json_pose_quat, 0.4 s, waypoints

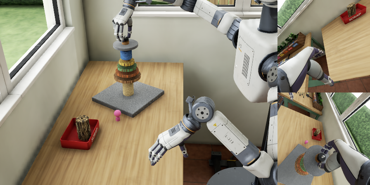R 594 -350 345, 0 0 -100, 69 72 -1, 40, tips 15 19 125, 24 74 125, 6 74 125, -10 40 66, -22 39 59. L 492 320 161, 0 0 -100, -100 0 0, 96, tips 15 12 123, 21 -106 124, 4 -106 125, -13 -107 122, -28 -104 102. Base. Camera 658 1204 958, -7 -86 -51, -99 10 -3
{"right": {"position": [0.594, -0.350, 0.345], "rotation": [0.001, -0.371, -0.929, 0.003], "gripper": 0.040, "thumb": [0.015, 0.019, 0.125], "index": [0.024, 0.074, 0.125], "middle": [0.006, 0.074, 0.125], "ring": [-0.010, 0.040, 0.066], "little": [-0.022, 0.039, 0.059]}, "left": {"position": [0.492, 0.320, 0.161], "rotation": [0.000, -0.707, 0.707, 0.000], "gripper": 0.096, "thumb": [0.015, 0.012, 0.123], "index": [0.021, -0.106, 0.124], "middle": [0.004, -0.106, 0.125], "ring": [-0.013, -0.107, 0.122], "little": [-0.028, -0.104, 0.102]}, "base": [0.000, 0.000, 0.000]}

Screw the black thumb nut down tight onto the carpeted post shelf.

{"right": {"position": [0.594, -0.350, 0.344], "rotation": [0.000, -0.055, -0.998, -0.003], "gripper": 0.026, "thumb": [0.015, 0.027, 0.124], "index": [0.024, 0.068, 0.125], "middle": [0.006, 0.068, 0.125], "little": [-0.021, 0.039, 0.059]}, "left": {"position": [0.492, 0.320, 0.162]}}
